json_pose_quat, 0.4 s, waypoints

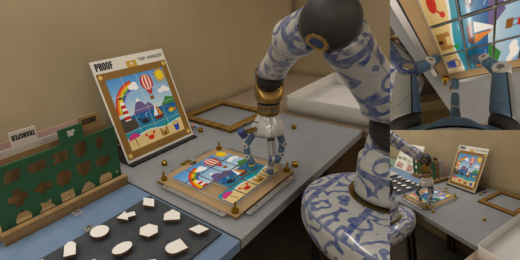R 353 70 864, 1 0 -100, 78 -63 0, 65, tips 0 -40 147, 36 21 147, -34 20 146. Base. Camera -178 769 1321, 71 -59 -37, -66 -75 -6
{"arm": {"position": [0.353, 0.070, 0.864], "rotation": [0.001, 0.903, 0.430, 0.004], "gripper": 0.065, "thumb": [0.000, -0.040, 0.147], "index": [0.036, 0.021, 0.147], "middle": [-0.034, 0.020, 0.146]}, "base": [0.000, 0.000, 0.000]}

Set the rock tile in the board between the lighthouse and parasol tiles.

{"arm": {"position": [0.353, 0.070, 0.968], "rotation": [0.004, 0.901, 0.435, 0.000], "gripper": 0.063, "index": [0.034, 0.020, 0.147]}}
